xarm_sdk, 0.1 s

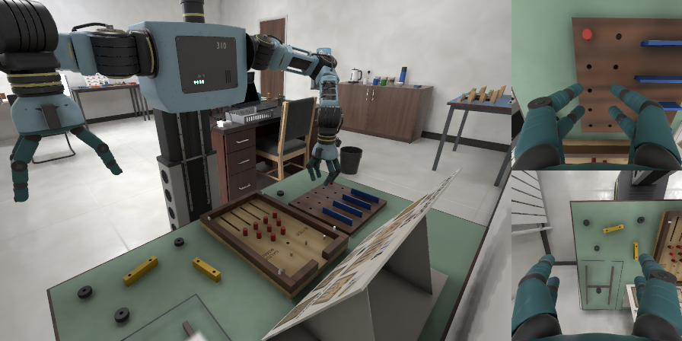R 289 -409 1079, 0 0 -100, 0 100 0, 112, tips 19 -66 131, 19 66 131, -19 66 131, -19 -66 131. L 342 283 855, 0 0 -100, 100 0 0, 36, tips 18 26 131, 19 -26 131, -19 -25 131, -19 26 131. Base. Camera 786 -434 1256, -68 61 -41, 67 74 -2
right.set_servo_cartesian([289.2, -409.0, 1079.3, 180.0, -0.1, -180.0])
right.set_gripper_position(850)
right.move_thumb(18.6, -65.9, 131.1)
right.move_index(18.6, 65.7, 131.2)
right.move_middle(-18.6, 65.7, 131.2)
right.move_ring(-18.6, -65.7, 131.2)
left.set_servo_cartesian([342.2, 283.1, 855.4, 180.0, 0.3, 90.3])
left.set_gripper_position(276)
left.move_thumb(18.1, 26.1, 131.4)
left.move_index(18.6, -26.3, 131.3)
left.move_middle(-18.6, -25.4, 131.1)
left.move_ring(-18.6, 25.7, 131.2)
base.move(0.0, 0.0, 0.0)

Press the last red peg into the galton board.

right.set_servo_cartesian([289.2, -409.0, 1079.3, 180.1, -0.1, -180.0])
left.set_servo_cartesian([328.6, 347.3, 851.0, 180.2, 0.1, 89.9])
left.set_gripper_position(273)
left.move_index(18.6, -25.8, 131.7)
left.move_middle(-18.6, -25.7, 131.1)
left.move_ring(-18.6, 25.7, 130.6)
base.move(-0.2, 0.0, 0.0)
